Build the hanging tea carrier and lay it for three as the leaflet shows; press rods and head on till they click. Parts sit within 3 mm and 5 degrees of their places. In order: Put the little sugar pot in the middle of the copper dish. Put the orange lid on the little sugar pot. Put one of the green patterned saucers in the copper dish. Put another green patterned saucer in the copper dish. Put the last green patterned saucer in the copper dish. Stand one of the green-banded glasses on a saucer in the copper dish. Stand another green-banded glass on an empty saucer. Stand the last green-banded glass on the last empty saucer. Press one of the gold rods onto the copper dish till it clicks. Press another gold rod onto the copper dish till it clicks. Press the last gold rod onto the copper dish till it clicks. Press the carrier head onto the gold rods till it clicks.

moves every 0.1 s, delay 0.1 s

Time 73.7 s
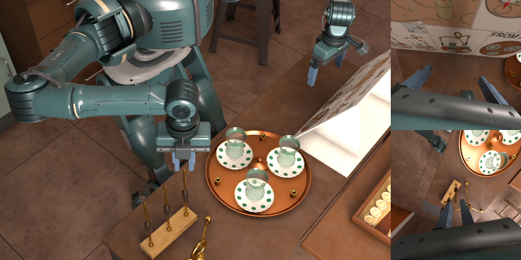C549 R489721414500600500600500501018e415670420 L590746516500600500424500435110e597692591

R500531499
R500527500e499506499
R500519500500500499500
R501511500
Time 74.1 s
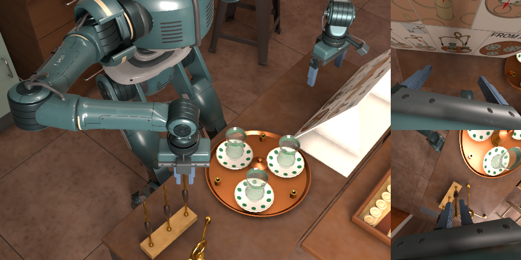C549 R489736414500600500600500501018e415675420 L590747516500600500424500435110e597692591

R500505500
hold
hold
R500500500500500500482
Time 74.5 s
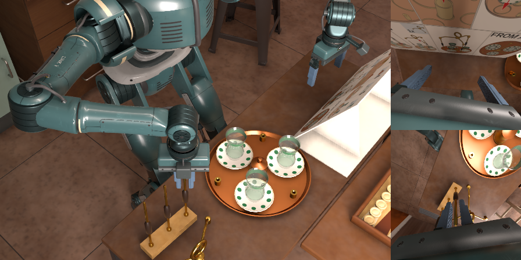C549 R489737414500600500600500501018e415675419 L590746516500600500424500435110e597692591

hold
hold
hold
hold
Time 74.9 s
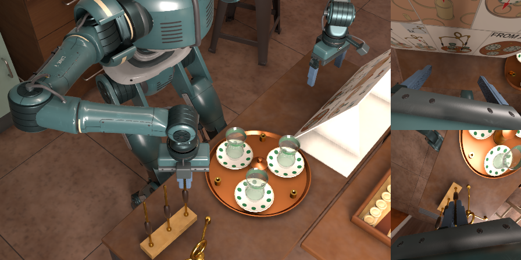C549 R489737414500600500600500501005e415675419 L590746516500600500424500435110e597692591

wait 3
R500490500
R501481500
R503480501
R507483503500501500500
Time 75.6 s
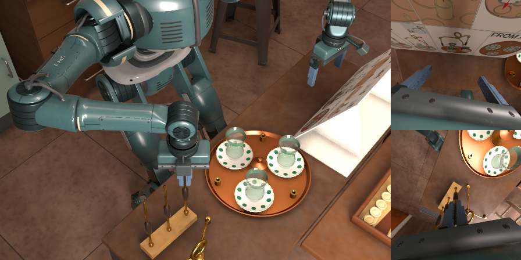C549 R490732414500600500600500501005e415674420 L590746516500600500424500435110e597692591

R518487508500502500500
R529489515500504500500
R537490524500505500500e537486497
R539489530500506500500e540485499
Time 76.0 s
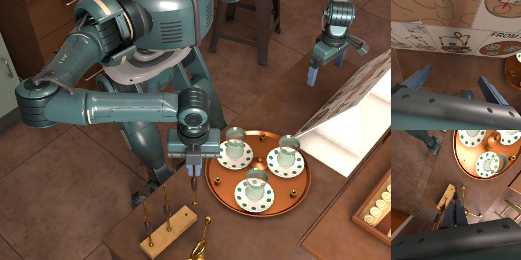C549 R497727417500600500600500497005e422671419 L590746516500600500424500435110e597692591

R538489534500507500500e541485502
R537491536500507500500e540487504
R535492538500506499500e541488507
R534494540500506499500
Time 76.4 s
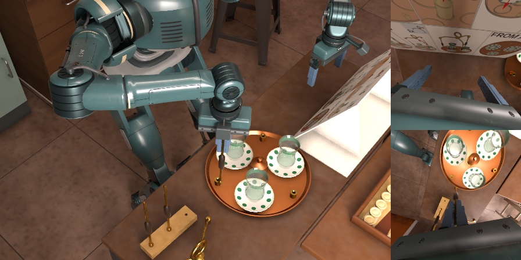C549 R513723431499600500599501487005e440665419 L590747516500600500424500435110e597692591

R533496541500506499500
R531499542500506500500
R529503543501506500500
R528506544501506500500e539495518
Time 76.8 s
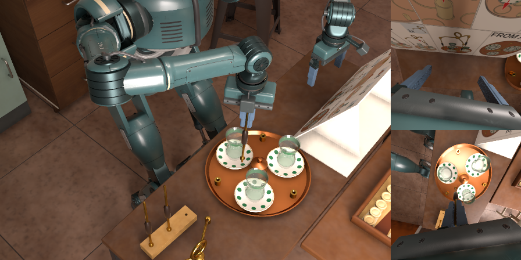C549 R528721449500600500598500478005e458661424 L590746516500600500424500435110e597692591

R526509543500506499500
R523512542500506499500
R518515538500505500500
R514516532500503500500
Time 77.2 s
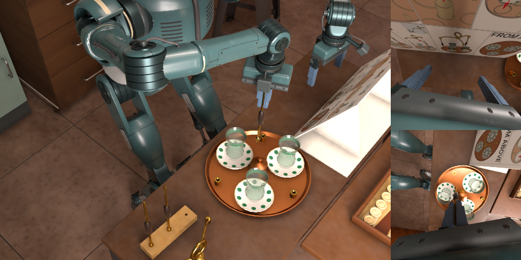C549 R540726470500600500595500469005e478660434 L590746516500600500424500435110e597692591

R509513522
R505508513
R503505507
R502503504
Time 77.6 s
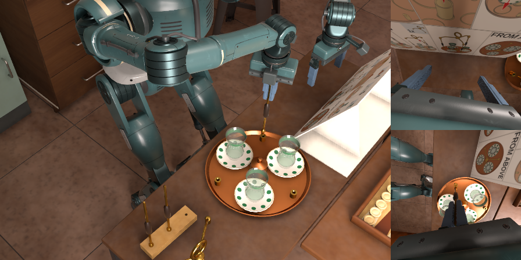C549 R543731478500600500594500467005e483662437 L590746516500600500424500435110e597692591

hold
hold
hold
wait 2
R500501500500501500500
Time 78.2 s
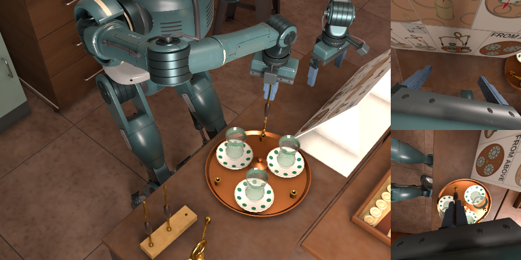C549 R544731479500600500594500467005e483662438 L590746516500600500424500435110e597692591

R500504500
R500507501
R500509501
R500511500
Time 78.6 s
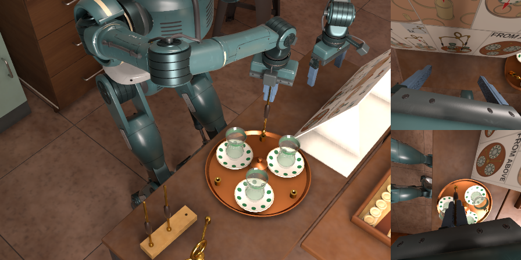C549 R544733479500600500594500466005e484663438 L590746516500600500424500435110e597692591

R500512500
R500508500
hold
hold
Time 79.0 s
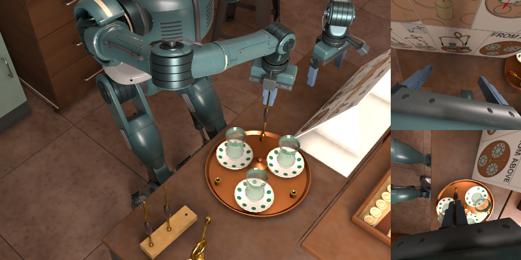C549 R544737479500600500594500466005e485665438 L590746516500600500424500435110e597692591

R500505500
R500509500
R500513500
R500516499
R500516500
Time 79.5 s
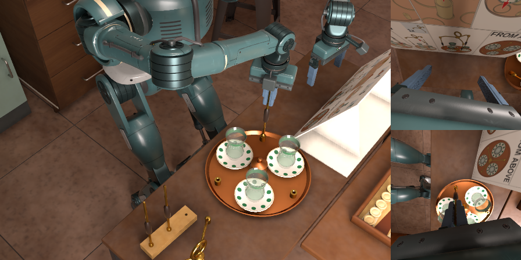C549 R544737479500600500594500466005e485666437 L590746517500600500424500435110e597692591

hold
R500509500
R500503500
R500499500e499495501
R500496500
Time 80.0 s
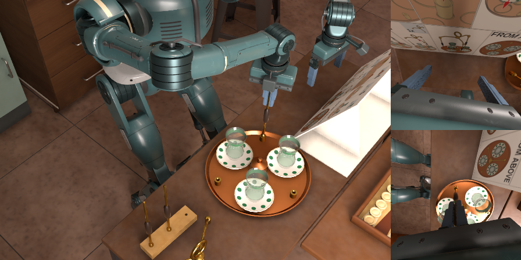C549 R544738479500600500594500466005e485666437 L590747517500600500424500435110e597692591

hold
hold
R500496501500500500515
hold
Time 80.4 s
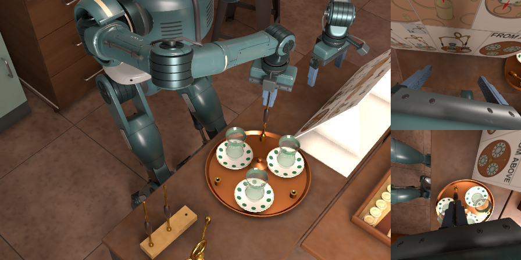C549 R544738479500600500594500466005e484665438 L590746516500600500424500435110e597692591

hold
hold
R500499499
R500490500
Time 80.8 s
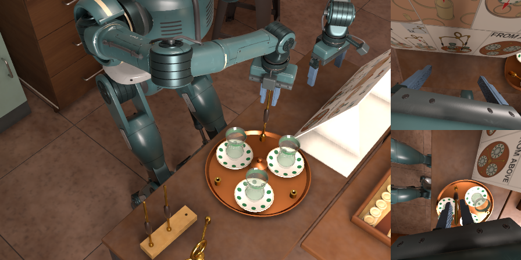C549 R544736479500600500594500466020e484664438 L590746516500600500424500435110e597692591

R500479500
R500469500
R499465499
R497471497
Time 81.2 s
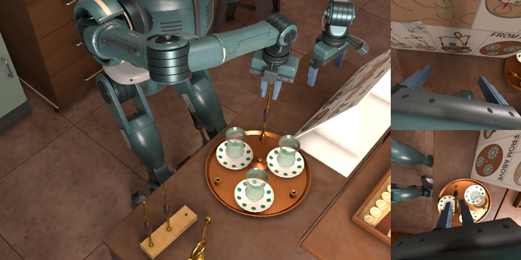C549 R544726479500600500594500466020e482659438 L590746516500600500424500435110e597692591

R493481492500501500506
R484490481500503500500
R474494470500504500500
R468497462500505500500
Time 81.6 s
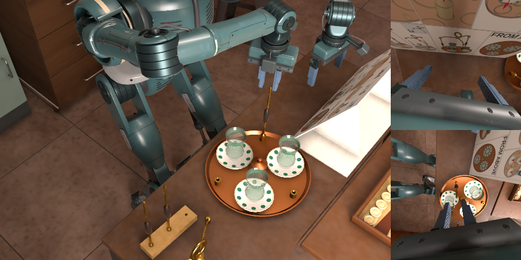C549 R541719475500600500593500464026e477657436 L590747517500600500424500435110e597692591

R465498458500506500500e455498478
R464498457500506501500
R464498458500506501500
R464499458500506501500
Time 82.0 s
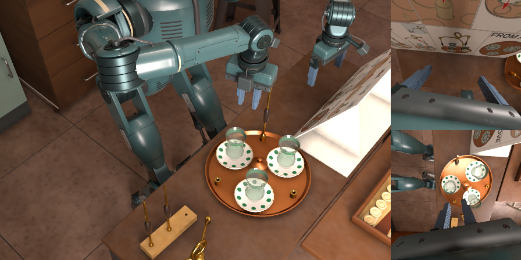C549 R526718458500600500590500457026e458656426 L590746516500600500424500435110e597692591

R464499458499506500500
R464500458499506500500
R464500458500506501500e455508496
R464500457500506501500e457508499
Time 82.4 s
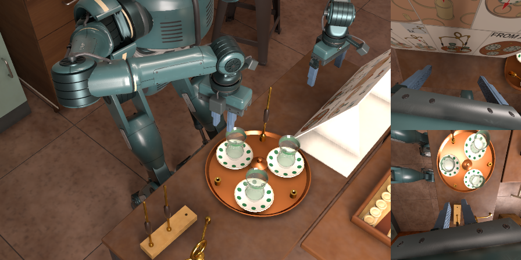C549 R508717437500600500585500448026e433661420 L590746516500600500424500435110e597692591

R464499457500506500500e460510501
R464500458500506500500
R464500458499506501500
R467500461499505501500
